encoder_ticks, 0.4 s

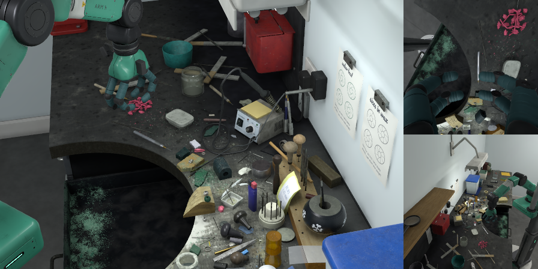R joints -93 50 67 0 63 9, 25 606 120, 0 0 -100, 10 100 0, 33, tips 18 -28 133, 18 21 129, -18 21 129, -18 -21 129. Torso joints 887. Camera 911 -319 933, -48 65 -58, 82 57 -4
986,2620,2811,2047,2762,2149,33,18,-28,133,18,21,129,-18,21,129,-18,-21,129,887

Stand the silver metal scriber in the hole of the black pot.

974,2714,2721,2049,2757,2176,36,18,-26,131,18,25,131,-18,25,131,-18,-25,131,887
